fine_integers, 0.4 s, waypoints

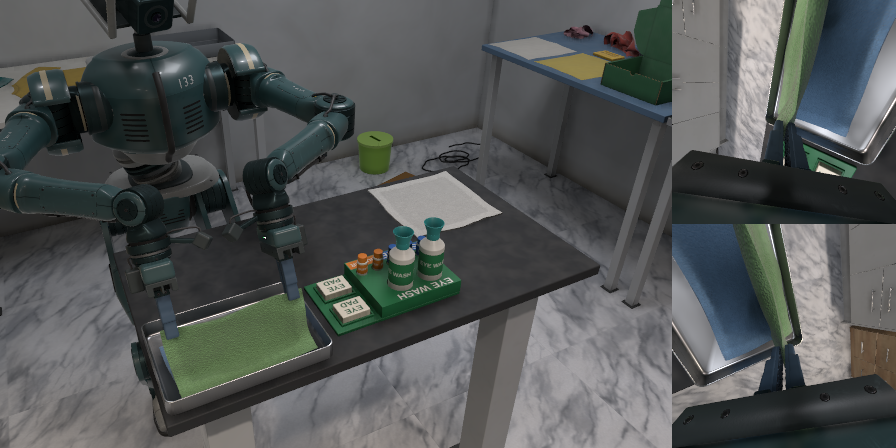R 633 -131 915, 42 0 -91, 91 -1 42, 6. L 633 83 914, 43 0 -90, -90 3 -43, 4. Base. Camera 1397 -206 1575, -76 37 -54, 45 89 -1
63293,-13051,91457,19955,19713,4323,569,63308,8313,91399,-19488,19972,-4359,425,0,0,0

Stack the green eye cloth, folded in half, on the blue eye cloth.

61433,-13000,89820,19957,19716,4310,709,61440,8359,89770,-19481,19959,-4363,0,-1,11,0
